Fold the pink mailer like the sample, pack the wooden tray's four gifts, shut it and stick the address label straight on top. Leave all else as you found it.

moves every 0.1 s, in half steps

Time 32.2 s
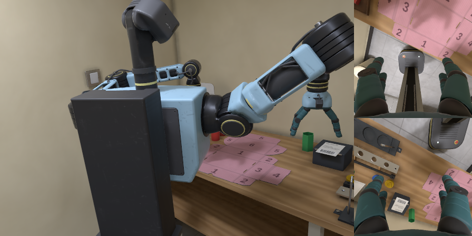C518 R602590466500600500406500534112t519434631i519566631m481566631r481434631e575515396 L509595525500600500594500466112t519566631i519434631m481434631r481566631e434549533

R498498498 L498498498
R496494497 L498494500
R496484499e502486502 L496484499e502486500
R496468499e502468502 L496468499e500470500
R498450500e502454502 L496450497e500452500
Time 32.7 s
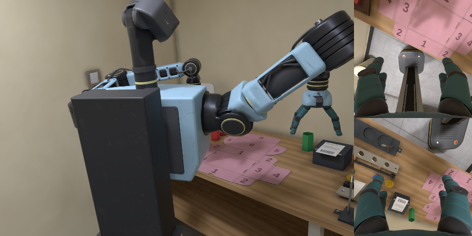C518 R602588466500600500406500534112t519434631i519566631m481566631r481434631e575514396 L509592525500600500594500466112t519566631i519434631m481434631r481566631e434547533

R498436498e500448500 L496436497e502444498
R498436498e500448500 L498438498e502444498
R496440497e500448500 L498442500e502446500
R496446499e502448502 L498446500e502448500
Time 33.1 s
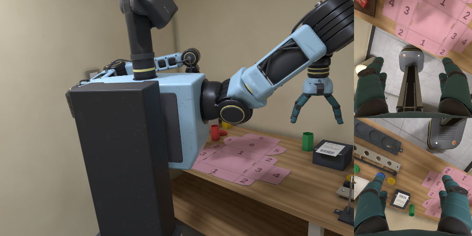C518 R602578465500600500406500534112t519434631i519566631m481566631r481434631e575505396 L509583525500600500594500466112t519566631i519434631m481434631r481566631e434538533

R496446499e502448502 L496448499e500448500
R498448500e502448502 L496448497e500448500
R498448498e502450502 L496450497e500450500
R498448498e502450502 L498450498e502450500
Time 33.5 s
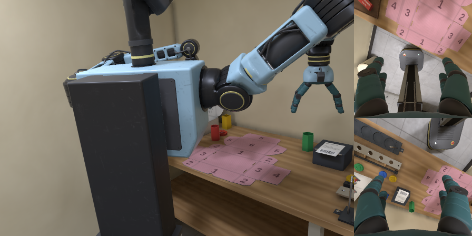C518 R602570466500600500406500534112t519434631i519566631m481566631r481434631e575496396 L509574525500600500594500466112t519566631i519434631m481434631r481566631e434529533

R496448497e502450500 L498450500e502452500
R496448497e504448503 L498450500e502450500
R496456499e506448503 L496456499e500452500
R496470499e505460505 L496468497e500462500
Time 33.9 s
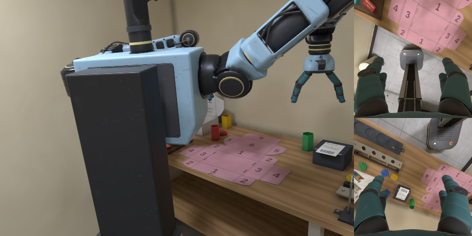C518 R602561466500600500406500534112t519434631i519566631m481566631r481434631e575488396 L510566525500600500594500466112t519566631i519434631m481434631r481566631e434521533

hold
hold
R498496498
hold
hold
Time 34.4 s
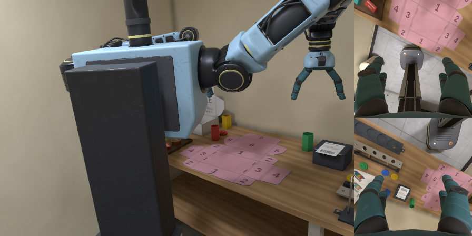C518 R602560466500600500406500534112t519434631i519566631m481566631r481434631e575485396 L509564525500600500594500466112t519566631i519434631m481434631r481566631e434518533

hold
B500500499
B502501492
B507504477
B512506460
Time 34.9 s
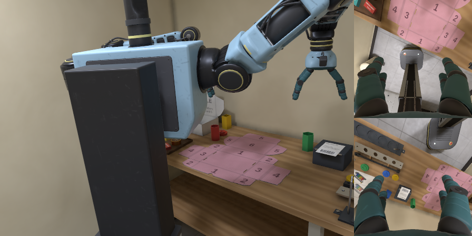C518 R603560463500600500407500536112t519434631i519566631m481566631r481434631e574485395 L512564525500600500593500464112t519566631i519434631m481434631r481566631e436518535

B516508446
B518510437
B520511431
B521511429
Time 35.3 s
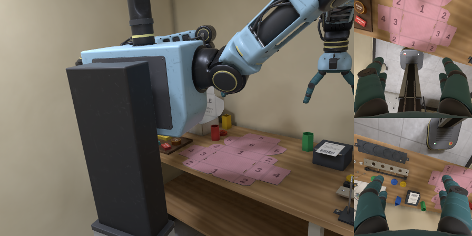C518 R606560448500600500415500552112t519434631i519566631m481566631r481434631e566485385 L527564525500600500585500448112t519566631i519434631m481434631r481566631e454518548

B521510431
B518509438
B515507449
B510505463
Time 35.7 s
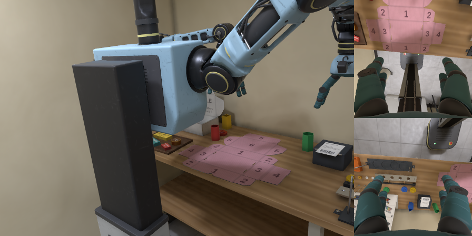C518 R606560431500600500426500567112t519434631i519566631m481566631r481434631e555485377 L542564521500600500575500433112t519566631i519434631m481434631r481566631e475518557

B506503480
hold
hold
hold
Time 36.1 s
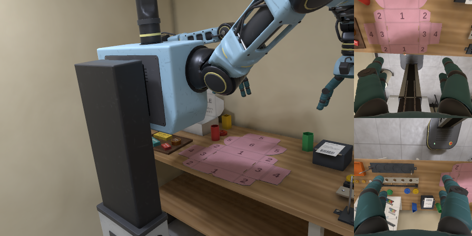C518 R605560428500600500428500569112t519434631i519566631m481566631r481434631e552485375 L545564520500600500572500431112t519566631i519434631m481434631r481566631e480518559

hold
hold
hold
L497500495496500499500
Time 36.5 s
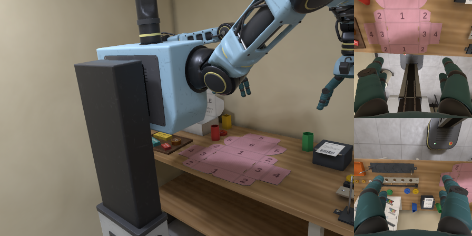C518 R606560428500600500428500569112t519434631i519566631m481566631r481434631e553485376 L545564520500600500572500431112t519566631i519434631m481434631r481566631e480518558

L496500483490496499500e498500502
L499502466478492497500e498498502
L501502446464488495500e491494505
L502500426450482495500e487496508
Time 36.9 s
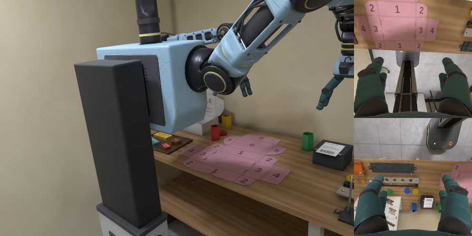C518 R606560428500600500428500569112t519434631i519566631m481566631r481434631e553485376 L545564515501600490574493434112t519566631i519434631m481434631r481566631e479518559

L504490408436472495500e485496510
L511474392422460497500e476496515
L519452388407446500500e474496517
L533426391397432504500e469496518
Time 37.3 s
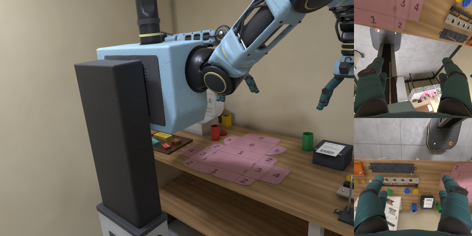C518 R606560428500600500428500569112t519434631i519566631m481566631r481434631e553485376 L548561498508588453585469457112t519566631i519434631m481434631r481566631e476517561

L550402412388418511500e465496519
L574386445380404520500e463496519
L596380495375388529500e459498521
L614388554372374539500e457498520
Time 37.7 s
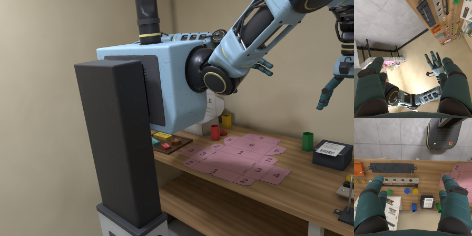C518 R606560428500600500428500569112t519434631i519566631m481566631r481434631e553485376 L559544485537547420592472526112t519566631i519434631m481434631r481566631e470515564

L621416617370362549500e455500520
L613462681373354557500
L586520730378346566500e453500518
L541580762385340575500e453498516
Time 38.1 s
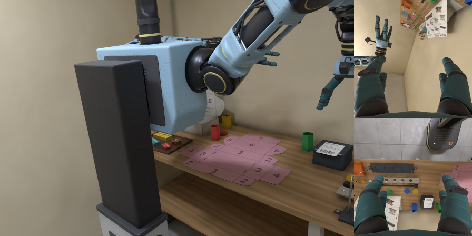C518 R606560428500600500428500569112t519434631i519566631m481566631r481434631e553485376 L580533510585515449542538582112t519566631i519434631m481434631r481566631e463515567

L484636768392340584500e454498514
L426676748397346589500e456498512
L378688712405356590500e462496509
L341682674414366587500e465496507
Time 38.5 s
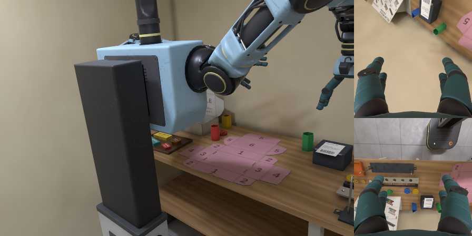C518 R606560428500600500428500569112t519434631i519566631m481566631r481434631e553485376 L577554549590542506461577550112t519566631i519434631m481434631r481566631e455515569

L313664644422378582500e457498508
L292644617431390579500e446502509
L284620590437404574500e438506508
L290594558442418569500e439508506
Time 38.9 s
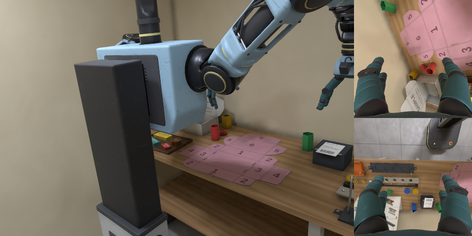C518 R606560428500600500428500569112t519434631i519566631m481566631r481434631e553485376 L542584575542587526419548467112t519566631i519434631m481434631r481566631e446515571

L310570531445432561500e441512504
L342548507453446550500e453510502
L377530496460460539500e462510501
L416518491472474527500e476504499
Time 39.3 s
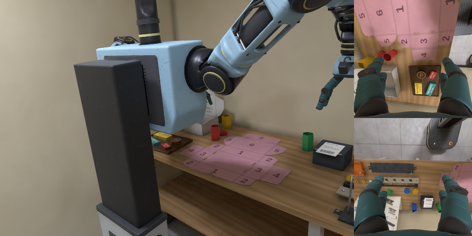C518 R605560428500600500428500569112t519434631i519566631m481566631r481434631e553485376 L513594578508599508427511432112t519566631i519434631m481434631r481566631e436517571

L451510491481484518500
L476504495
hold
hold
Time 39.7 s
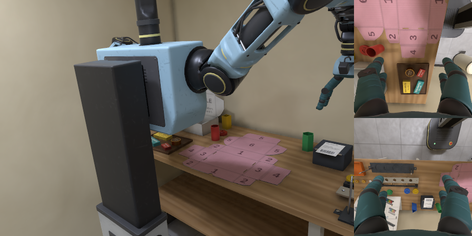C518 R605560428500600500428500569112t519434631i519566631m481566631r481434631e553485376 L507596577500600500432500427112t519566631i519434631m481434631r481566631e435517571

hold
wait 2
L494498497
hold
hold
